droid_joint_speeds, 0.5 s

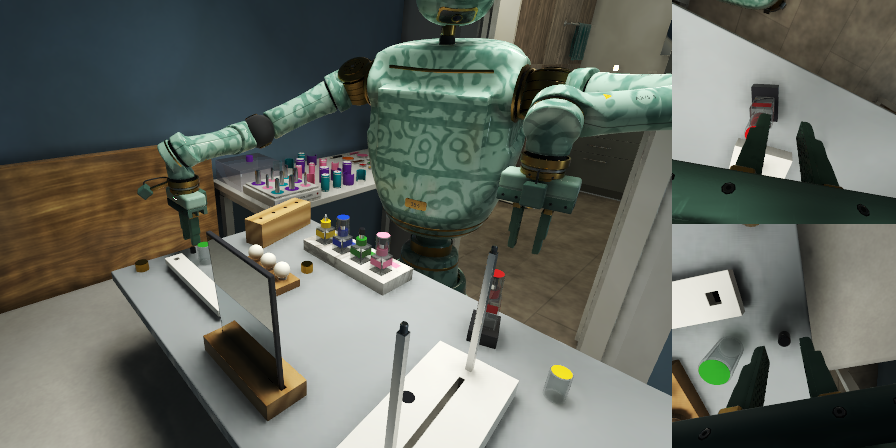R joints 58 45 -45 70 97 -114 -118, 547 -406 843, -1 0 -100, -18 -98 1, 32. L joints 116 70 -110 129 122 -100 88, 380 299 979, 1 0 -100, 1 100 0, 28. Torso joints 312. Base. Camera 1063 380 1275, -75 -52 -41, -58 82 2

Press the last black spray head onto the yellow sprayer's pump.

[-0.06, -0.06, 0.00, -0.11, -0.13, 0.15, -0.13, 0.71, 0.00, 0.00, 0.00, 0.00, 0.00, 0.00, 0.00, 0.75, 0.000, 0.000, 0.000, 0.000]
